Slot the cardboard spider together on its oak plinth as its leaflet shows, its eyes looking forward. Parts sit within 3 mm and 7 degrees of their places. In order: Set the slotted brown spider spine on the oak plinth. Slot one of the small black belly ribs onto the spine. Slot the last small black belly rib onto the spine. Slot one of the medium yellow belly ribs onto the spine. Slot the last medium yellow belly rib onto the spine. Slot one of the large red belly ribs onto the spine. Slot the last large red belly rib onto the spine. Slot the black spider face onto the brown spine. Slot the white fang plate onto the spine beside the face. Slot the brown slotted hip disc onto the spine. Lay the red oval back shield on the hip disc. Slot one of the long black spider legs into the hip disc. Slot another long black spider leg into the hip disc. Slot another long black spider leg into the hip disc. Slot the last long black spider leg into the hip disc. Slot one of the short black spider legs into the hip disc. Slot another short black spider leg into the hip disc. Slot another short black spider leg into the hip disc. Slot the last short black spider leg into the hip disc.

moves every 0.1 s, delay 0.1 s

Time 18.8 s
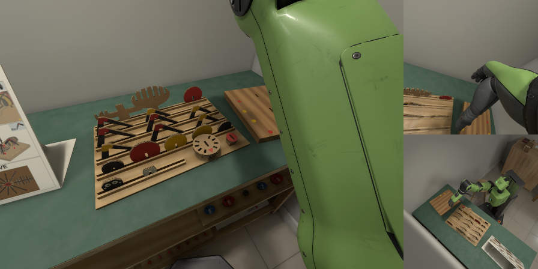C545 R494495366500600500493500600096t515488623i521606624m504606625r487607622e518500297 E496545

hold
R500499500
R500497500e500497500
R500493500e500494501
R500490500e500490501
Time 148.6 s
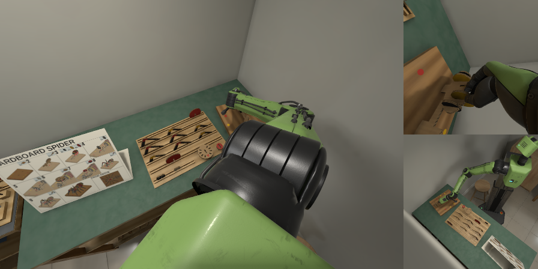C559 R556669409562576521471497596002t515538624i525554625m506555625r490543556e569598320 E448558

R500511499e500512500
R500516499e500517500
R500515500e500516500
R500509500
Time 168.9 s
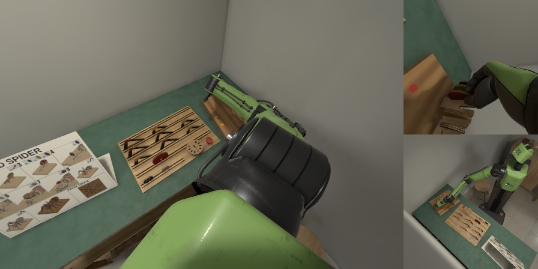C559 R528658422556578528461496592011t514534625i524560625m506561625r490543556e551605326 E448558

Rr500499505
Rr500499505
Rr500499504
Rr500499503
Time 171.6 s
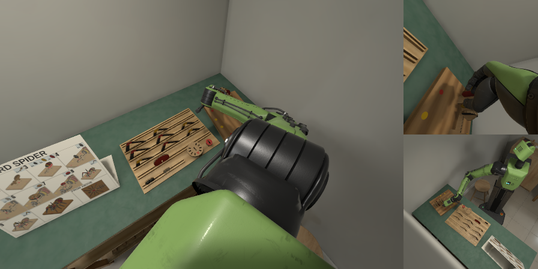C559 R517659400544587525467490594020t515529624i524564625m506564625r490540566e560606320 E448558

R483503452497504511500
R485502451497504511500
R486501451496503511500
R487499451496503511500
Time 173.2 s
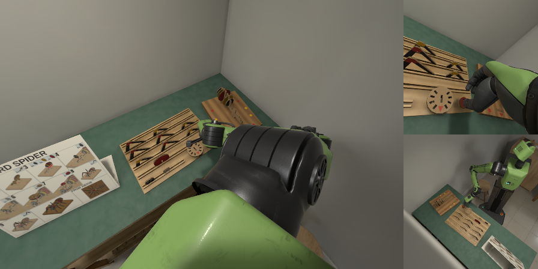C559 R502655341501600504484497599020t515529624i524564625m506564625r490540566e579605301 E448558

R500500499
hold
R499500499
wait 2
R500500500
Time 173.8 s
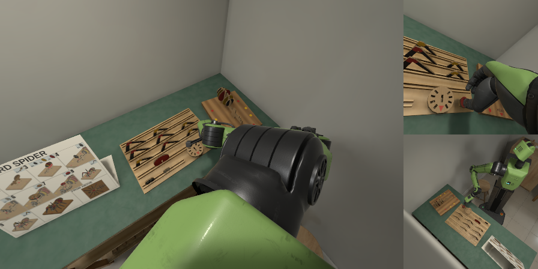C559 R501655340501600503484497599020t515529624i524564625m506564625r490540566e579606300 E448558

hold
B500500503
B500500514
B500500530
R499500500500500500500 B500500546
R498500500 B500500558
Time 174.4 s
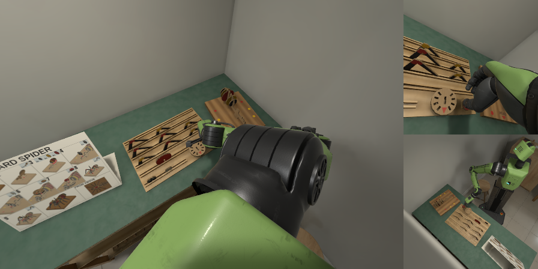C558 R501655340501600503484497599020t515529624i524564625m506564625r490540566e578605300 E448558

B500500566
B500500570
R499500499 B500500570
B500500568
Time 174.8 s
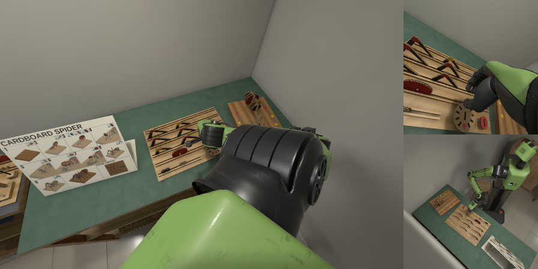C559 R501655340501600503484497599020t515529624i524564625m506564625r490540566e579606300 E448558

B500500560
B500500549
R501500500 B500500535
B500500520
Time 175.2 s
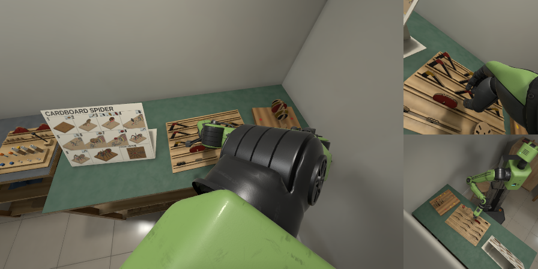C559 R501655340501600503484497599020t515529624i524564625m506564625r490540566e578606300 E448558

hold
R501500500
hold
hold
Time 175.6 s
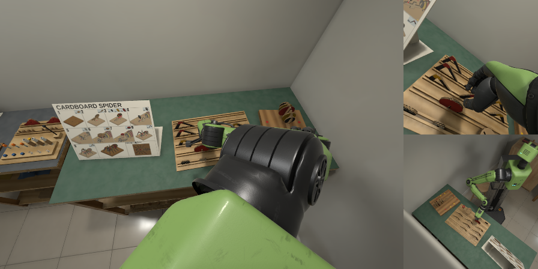C559 R501655340501600503484497599020t515529624i524564625m506564625r490540566e578606300 E448558

hold
hold
R500505500e500505500
R500513500e500513500
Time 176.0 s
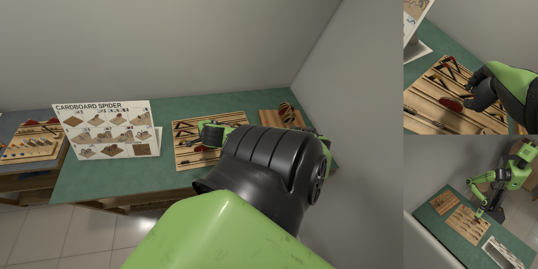C558 R501655340501600503484497599020t515529624i524564625m506564625r490540566e579606300 E448558

R500519500e500520500
R500520499e500521500
R499517499e500518500
R499510499e500511500
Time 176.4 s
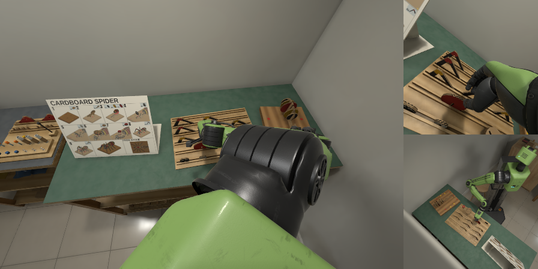C559 R501655340501600503484497599020t515529624i524564625m506564625r490540566e579604300 E448558

hold
R500500500
hold
hold
R497509501499499500500
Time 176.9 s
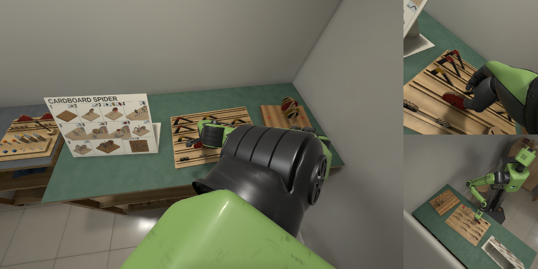C558 R501655340501600503484497599020t515529624i524564625m506564625r490540566e579606300 E448558

R494518502498498500500
R495518501498498501500
R498514500498499501500
R500508500
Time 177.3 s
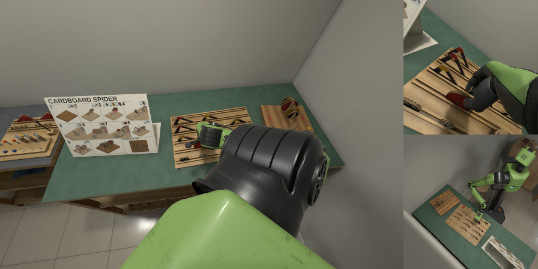C559 R500661341500600501482499598020t515529624i524564625m506564625r490540566e576610296 E448558

hold
hold
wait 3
R499500501
hold
